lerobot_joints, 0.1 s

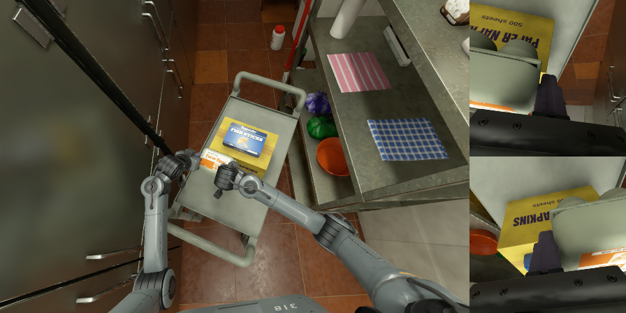R joints 18 13 -54 98 -13 -94 94, 444 -33 1129, 37 -16 -91, 47 88 3, 0. L joints 2 -2 0 97 -39 -63 10, 530 117 1133, 49 -32 -81, 52 86 -3, 0. Torso joints 770. Base. Camera 216 -7 1878, 37 -4 -93, -12 -99 0
{"right_j1.pos": 18.5, "right_j2.pos": 12.8, "right_j3.pos": -53.7, "right_j4.pos": 98.3, "right_j5.pos": -12.7, "right_j6.pos": -93.6, "right_j7.pos": 93.9, "right_grip.pos": 0, "left_j1.pos": 2.3, "left_j2.pos": -2.4, "left_j3.pos": 0.0, "left_j4.pos": 97.0, "left_j5.pos": -39.4, "left_j6.pos": -63.3, "left_j7.pos": 9.7, "left_grip.pos": 0, "t1.pos": 770.4, "forward.pos": 0.0, "left.pos": 0.0, "turn_left.pos": 0.0}

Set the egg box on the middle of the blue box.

{"right_j1.pos": 17.8, "right_j2.pos": 11.9, "right_j3.pos": -51.0, "right_j4.pos": 102.5, "right_j5.pos": -12.9, "right_j6.pos": -97.7, "right_j7.pos": 91.8, "right_grip.pos": 0, "left_j1.pos": 2.3, "left_j2.pos": -5.6, "left_j3.pos": 1.7, "left_j4.pos": 101.1, "left_j5.pos": -43.6, "left_j6.pos": -68.0, "left_j7.pos": 12.1, "left_grip.pos": 1, "t1.pos": 770.4, "forward.pos": -0.1, "left.pos": 0.0, "turn_left.pos": 0.0}
